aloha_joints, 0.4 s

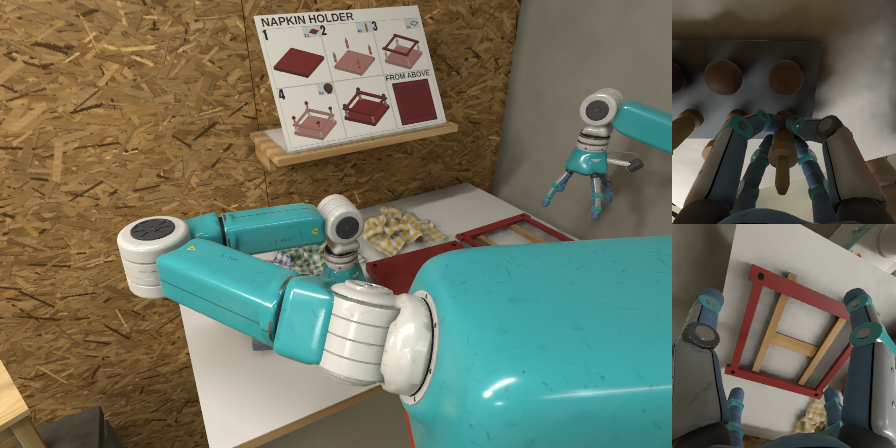R joints 85 55 -57 80 92 -105 -46, 537 -268 160, 0 1 -100, -1 100 1, 126, tips 0 -73 123, 72 0 123, 0 72 123, -72 0 123. L joints 65 81 -59 138 -88 86 26, 317 288 51, -1 0 -100, 70 -72 -1, 14, tips 0 12 123, 13 0 123, 0 -16 123, -15 0 123. Torso joints 376. Base. Camera -308 307 603, 87 -2 -49, -4 -100 -4
[1.140, 1.416, -1.033, 2.416, -1.534, 1.508, 0.458, 0.11, 0.000, 0.012, 0.123, 0.013, 0.000, 0.123, 0.000, -0.016, 0.123, -0.015, 0.000, 0.123, 1.486, 0.954, -1.001, 1.402, 1.611, -1.827, -0.807, 1.00, 0.000, -0.073, 0.123, 0.072, 0.000, 0.123, 0.000, 0.072, 0.123, -0.072, 0.000, 0.123, 0.376, 0.000, 0.000, 0.000]

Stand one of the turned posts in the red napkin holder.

[1.149, 1.421, -1.025, 2.418, -1.519, 1.515, 0.459, 0.00, 0.000, -0.016, 0.101, -0.024, 0.000, 0.090, 0.000, 0.023, 0.090, 0.023, 0.000, 0.090, 1.485, 0.955, -1.001, 1.403, 1.611, -1.827, -0.807, 1.00, 0.000, -0.073, 0.123, 0.072, 0.000, 0.123, 0.000, 0.072, 0.123, -0.072, 0.000, 0.123, 0.376, 0.000, 0.000, -0.001]
